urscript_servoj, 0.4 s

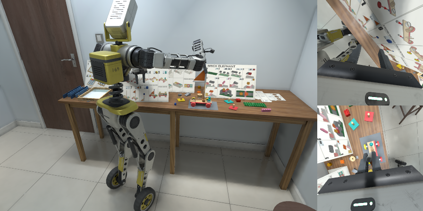R joints 78 36 -64 73 -127 106 90, 576 -311 279, 16 -31 -94, -89 -46 0, 11. L joints 55 41 -67 130 -111 105 155, 311 130 182, 0 0 -100, 96 -28 0, 51. Torso joints 458. Base. Camera -645 -906 643, 67 60 -44, 65 -76 -3
servoj([1.3557, 0.6299, -1.1177, 1.2828, -2.2081, 1.8455, 1.5683]) # right
rq_move(229) # right
servoj([0.9597, 0.7145, -1.1655, 2.2702, -1.9351, 1.8359, 2.6995]) # left
rq_move(137) # left
set_torso([0.458])
set_base([0.000, 0.000, 0.0000])

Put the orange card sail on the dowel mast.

servoj([1.3405, 0.6313, -1.1219, 1.2820, -2.2141, 1.8289, 1.5721]) # right
rq_move(251) # right
set_base([0.000, 0.000, -0.0002])
